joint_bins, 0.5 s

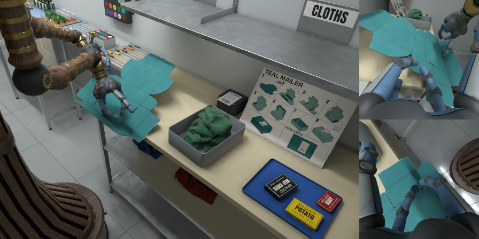R joints -32 -7 0 87 -28 -99 -58, 410 -183 928, 0 -55 -83, -1 83 -55, 195, tips 0 -132 168, 15 0 179, -2 140 160, -15 0 179. L joints 9 18 19 45 56 -100 19, 579 152 988, 3 -95 -32, -59 -27 76, 195, tips 0 150 153, 15 0 179, 0 -93 179, -15 0 179. Torso joints 744. Base. Camera -185 -1101 1733, 59 53 -61, 69 -72 4

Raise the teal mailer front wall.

128 128 128 128 128 128 128 255 128 128 128 128 128 128 130 130 127 128 128 128 129 137 133 101 134 138 134 255 128 128 128 128 128 128 128 128 128 128 128 128 128 128 128 128
